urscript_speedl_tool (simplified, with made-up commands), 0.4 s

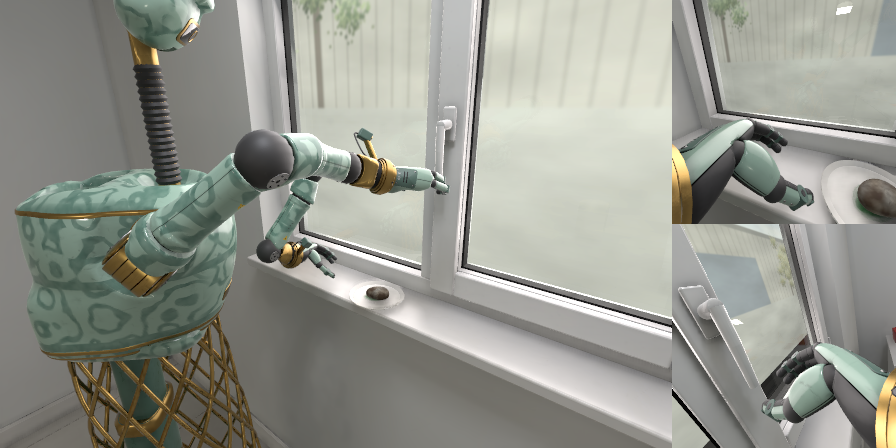R 177 190 736, 45 44 78, 87 -3 -49, 34, tips 13 16 104, 18 62 105, 3 62 105. L -30 442 903, 73 68 6, -4 14 -99, 62, tips 13 -2 105, 18 -76 105, 3 -76 105. Camera 1495, -1 34 94, 100 4 0

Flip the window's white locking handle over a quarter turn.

right: speedl(in_tool([-0.001, 0.002, 0.006, 0.01, -0.03, 0.04]), a=5)
right: rq_move(150)
right: set_thumb([0.000, 0.000, 0.000])
right: set_index([0.000, 0.000, 0.000])
right: set_middle([0.000, 0.000, 0.000])
left: speedl(in_tool([0.000, 0.002, -0.001, 0.00, 0.00, 0.00]), a=5)
left: rq_move(59)
left: set_thumb([0.000, 0.000, 0.000])
left: set_index([0.000, 0.000, 0.000])
left: set_middle([0.000, 0.000, 0.000])
